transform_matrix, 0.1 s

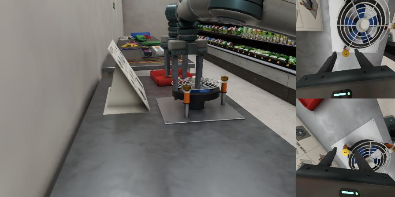R 666 -85 948, 0 0 -100, -94 33 0, 74. L 588 111 948, 0 0 -100, -86 -51 0, 74. Camera 469 959 1189, 29 -90 -32, -96 -29 -3
right matrix: -0.335 -0.942 0.001 0.666 -0.942 0.335 -0.001 -0.085 0.001 -0.002 -1.000 0.948; gripper: 0.074
left matrix: 0.510 -0.860 -0.001 0.588 -0.860 -0.510 0.001 0.111 -0.001 0.001 -1.000 0.948; gripper: 0.074

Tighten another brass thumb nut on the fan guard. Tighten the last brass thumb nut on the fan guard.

right matrix: 0.307 -0.952 0.001 0.666 -0.952 -0.307 0.000 -0.086 0.000 -0.001 -1.000 0.948
left matrix: 0.930 -0.367 -0.002 0.588 -0.367 -0.930 0.000 0.111 -0.002 0.001 -1.000 0.948
